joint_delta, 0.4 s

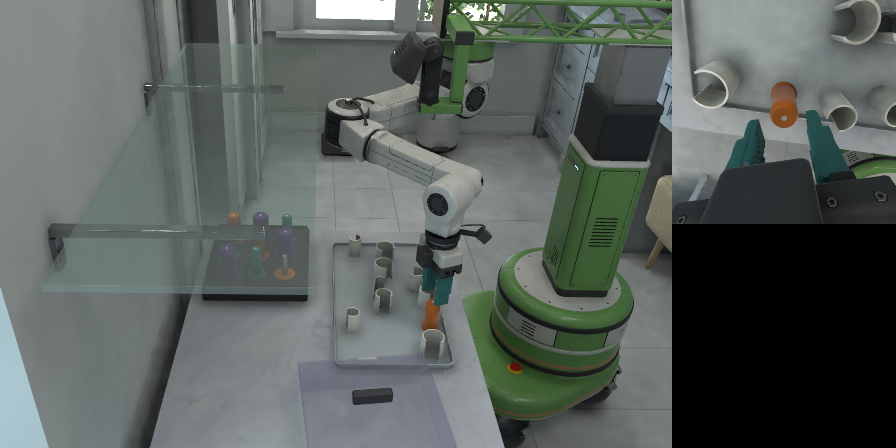R joints -32 91 -94 108 90 -85 119, 439 518 100, 0 0 -100, 35 -94 -1, 43. Torso joints 284. Base. Camera 678 1599 929, -2 -85 -53, -100 1 3

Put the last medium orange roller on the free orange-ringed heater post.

R500483485496479510498500 B500500500
